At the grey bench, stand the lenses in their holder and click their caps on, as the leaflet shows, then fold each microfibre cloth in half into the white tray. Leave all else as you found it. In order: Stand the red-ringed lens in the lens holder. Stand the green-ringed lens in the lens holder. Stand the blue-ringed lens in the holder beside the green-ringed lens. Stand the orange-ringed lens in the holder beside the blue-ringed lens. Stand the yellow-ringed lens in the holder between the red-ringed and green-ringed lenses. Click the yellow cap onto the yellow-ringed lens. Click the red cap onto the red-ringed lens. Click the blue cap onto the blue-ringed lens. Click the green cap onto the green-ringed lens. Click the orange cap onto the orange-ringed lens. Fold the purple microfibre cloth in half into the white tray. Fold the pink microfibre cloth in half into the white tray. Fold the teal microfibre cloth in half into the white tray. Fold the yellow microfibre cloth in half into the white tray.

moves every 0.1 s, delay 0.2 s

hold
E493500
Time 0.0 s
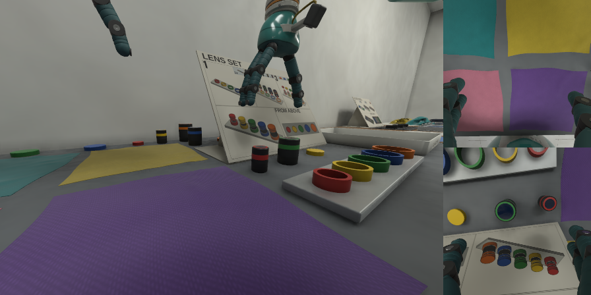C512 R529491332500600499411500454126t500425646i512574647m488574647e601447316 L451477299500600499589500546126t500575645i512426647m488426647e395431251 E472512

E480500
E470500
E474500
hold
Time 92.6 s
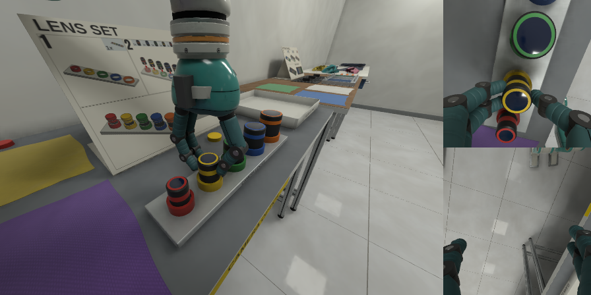C532 R599487271500600500406500534126t500425646i512574647m488574647e633454210 L498538295500600500587500450028t500524645i512479646m488479647e425473312 E520532

hold
Lt500493498i500507498m500506498
L499501500t500497500i500502500m500502500
Lt500501500i500499500m500499500
Lt500502500i500498500m500498500
Lt500503500i500497500m500496500
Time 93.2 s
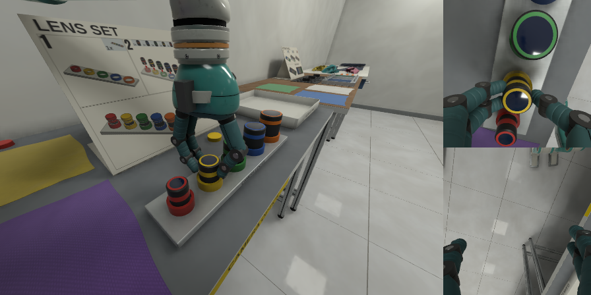C532 R599487271500600500406500534126t500425646i512574647m488574647e633454210 L498538295500600500587500450030t500525646i512478646m488479647e425473312 E520532

Lt500504500i500496500m500495500
Lt500509500i500490501m500489500
Lt500507500
hold
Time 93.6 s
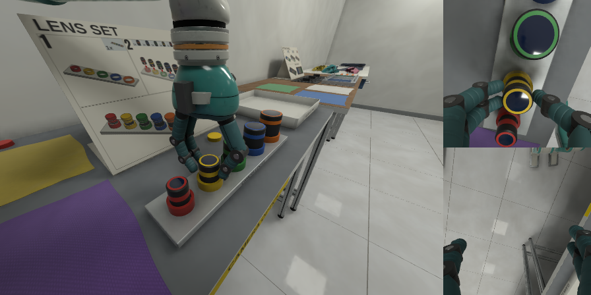C532 R599487271500600500406500534126t500425646i512574647m488574647e633454210 L498538295500600500587500450037t500529646i512475646m488475647e425473312 E520532

Li500496500
L500498500t500503500i500496500m500496500
L500492500t500507500i500492500m500493500
L500485500
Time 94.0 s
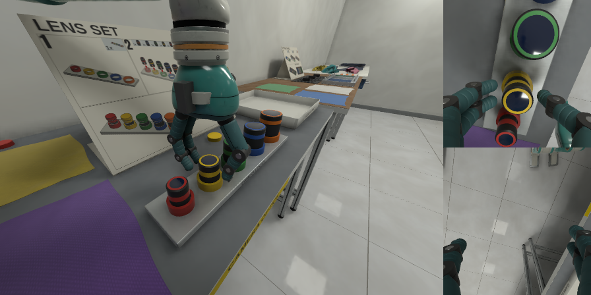C532 R599487271500600500406500534126t500425646i512574647m488574647e633454210 L498538295500600500587500450051t500535646i512467647m488466647e425473312 E520532

L500476500
L500470500500501500500
L500470506500504500500e499479501
L500475511500508500500
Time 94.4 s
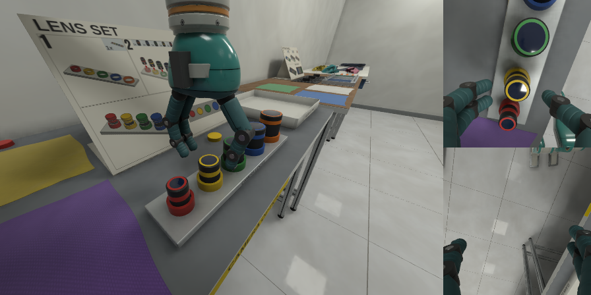C532 R599487271500600500406500534126t500425646i512574647m488574647e633454210 L498528295500600500586500450064t500541646i512460647m488460647e425467312 E520532

L499484515500512500500
L499492516500516501500
L499497518500517501500
L499498519500518500500
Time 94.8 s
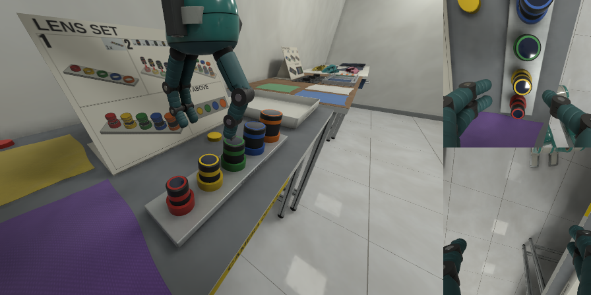C532 R599486271500600500406500534126t500425646i512574647m488574647e633454210 L497520301500600500576500435064t500541646i512460647m488460647e423462312 E520532

L498499520500518500500
L498499520500517500500
L499499520500517500500
L500500520500518500500
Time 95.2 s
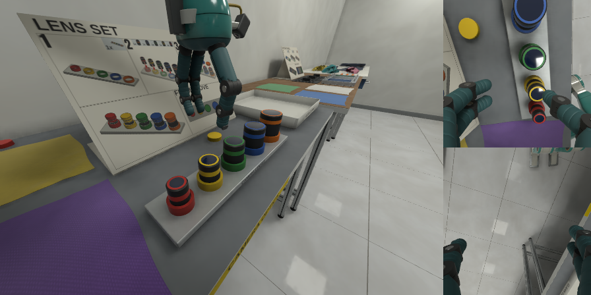C532 R599486271500600500406500534126t500425646i512574647m488574647e633454210 L497520310500600500556500417064t500541646i512460647m488460647e422461312 E520532

L500501519500518500500
L500502519500517500500
L500502518501517500500
L501503517501517500500
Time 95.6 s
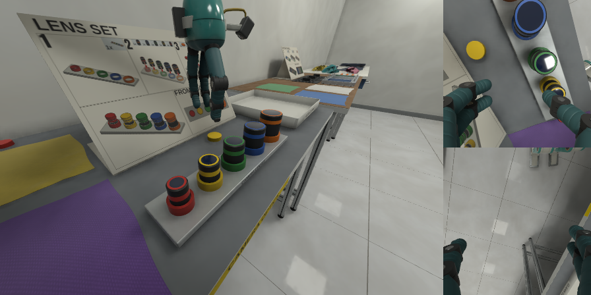C532 R599486271500600500406500534126t500425646i512574647m488574647e633454210 L497520318500600499532499405064t500541646i512460647m488460647e422462312 E520532

L501503517500517500500
L501504518500518500500
L502504518500518500500
L502505517500517500500
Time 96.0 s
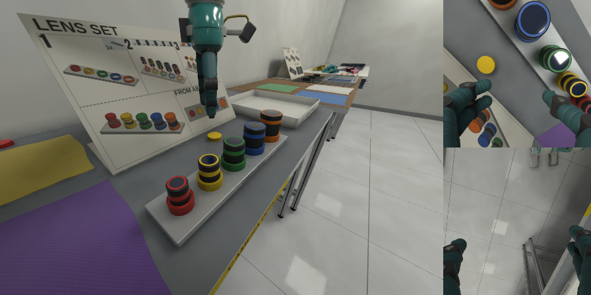C532 R599486271500600500406500534126t500425646i512574647m488574647e633454210 L497521325500600500510500400064t500541646i512460647m488460647e423462312 E520532

L502504517501517500500
L501504517501518500500
L502504516501518500500
L502505515500517500500
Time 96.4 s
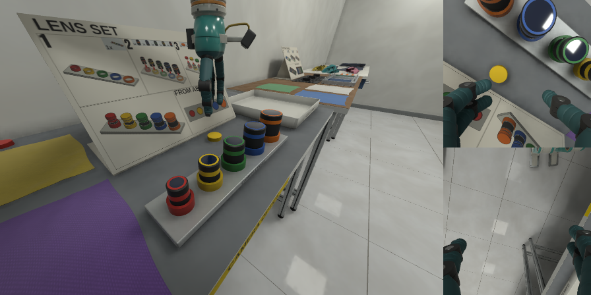C532 R599486271500600500406500534126t500425646i512574647m488574647e633454210 L498523334500600500479500402064t500541646i512460647m488460647e426464313 E520532

L501506513500515500500
L501506510500514500500
L501507508500510500500
L501508507501506500500
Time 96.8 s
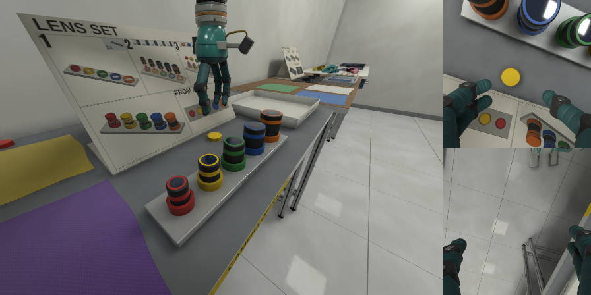C532 R599486271500600500406500534126t500425646i512574647m488574647e633454210 L498526339500600500459500409064t500541646i512460647m488460647e428465313 E520532

L500512506
L500514504
L500516502
L500516501
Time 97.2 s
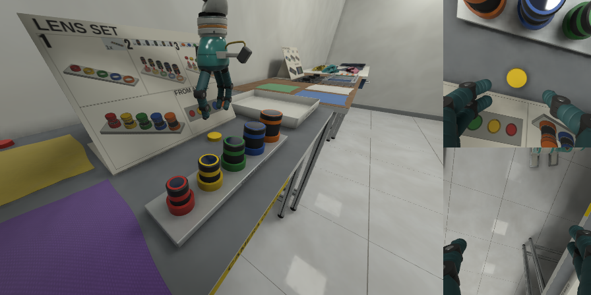C532 R599486271500600500406500534126t500425646i512574647m488574647e633454210 L499530342500600500451500413064t500541646i512460647m488460647e429467313 E520532

L500515500500500500500
L500513500
L500508500
hold
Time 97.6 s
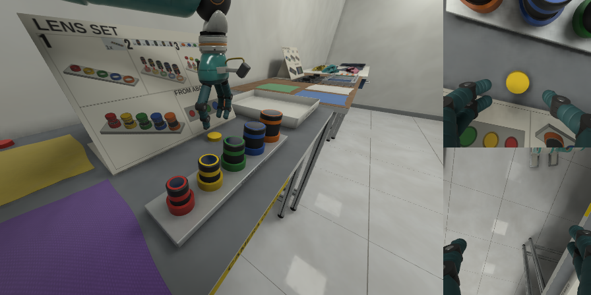C532 R599486271500600500406500534126t500425646i512574647m488574647e633454210 L499537342500600500452500413064t500541646i512460647m488460647e430470313 E520532

hold
Le500495500
Le501487501
Le502481502
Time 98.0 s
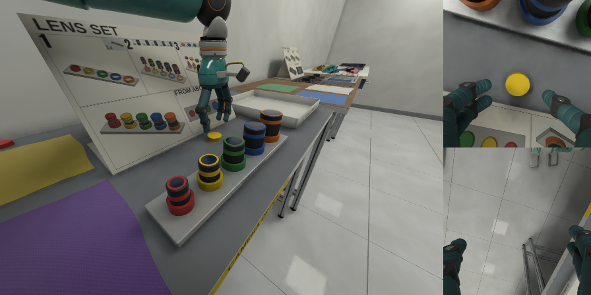C532 R599486271500600500406500534126t500425646i512574647m488574647e633454210 L499538342500600500452500413064t500541646i512460647m488460647e430471313 E520532

L500500500e503480502
Le504479501
Le505479500
L500500500e506480500
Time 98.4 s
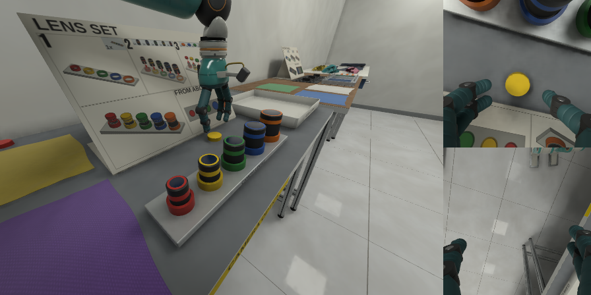C532 R599486271500600500406500534126t500425646i512574647m488574647e633454210 L499538342500600500452500413064t500541646i512460647m488460647e431464314 E520532

Le505486500
hold
hold
hold
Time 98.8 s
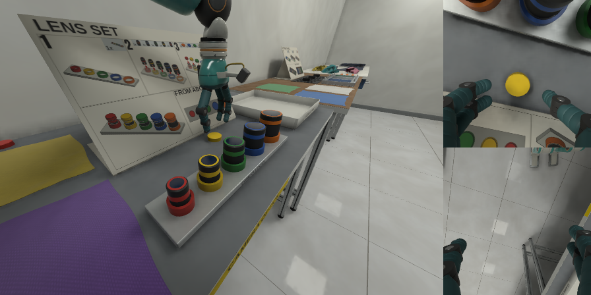C532 R599487271500600500406500534126t500425646i512574647m488574647e633454210 L499538342500600500452500412064t500541646i512460647m488460647e433457314 E520532

L500505500
L500510500
L499513500
L499512500
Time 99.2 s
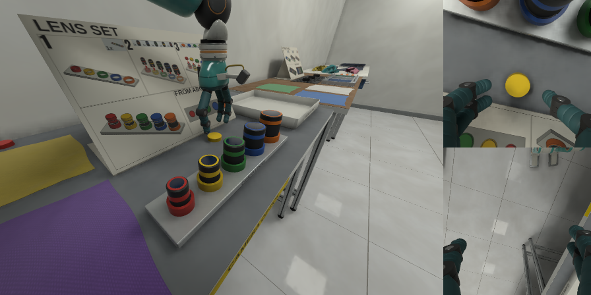C532 R599487271500600500406500534126t500425646i512574647m488574647e633454210 L499540342500600500452500413064t500541646i512460647m488460647e433457314 E520532

L500512500499500500500
L500511500
L500508500
L500505500
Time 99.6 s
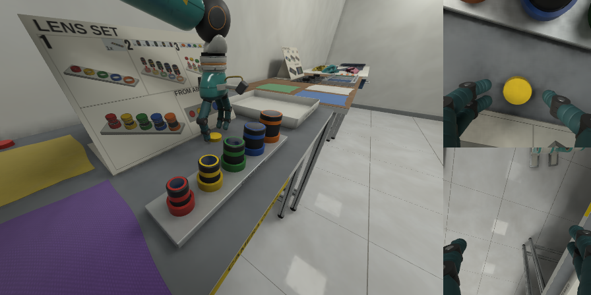C532 R599487271500600500406500534126t500425646i512574647m488574647e633454210 L498545342500600499451499413064t500541646i512460647m488460647e434460314 E520532

L500503500
L500503500
hold
hold
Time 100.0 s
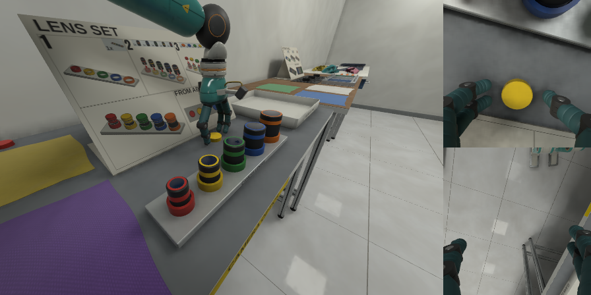C532 R599487271500600500406500534126t500425646i512574647m488574647e633454210 L498548342500600499452499413064t500541646i512460647m488460647e435462314 E520532

hold
L500501500
L500502500
hold
hold
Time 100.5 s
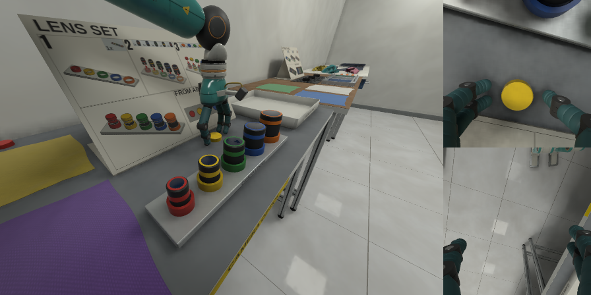C532 R599487271500600500406500534126t500425646i512574647m488574647e633454210 L498548342500600499452499413064t500541646i512460647m488460647e435462314 E520532

Lt500495500i500505500m500505500
hold
L500501500500500500500t500495500
Lt500495500i500505500m500505500
Lt500495500i500505500m500505500
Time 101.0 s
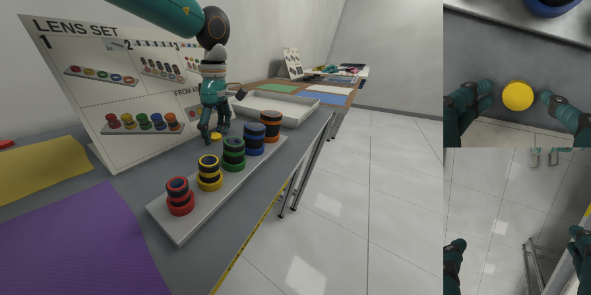C532 R599487271500600500406500534126t500425646i512574647m488574647e633454210 L499548343500600500452500413058t500537646i512462647m488462647e435462314 E520532

Lt500495500i500505500m500505500
Lt500495500i500505500m500505500
Lt500495500i500505500m500505500
Lt500495500i500505500m500505500
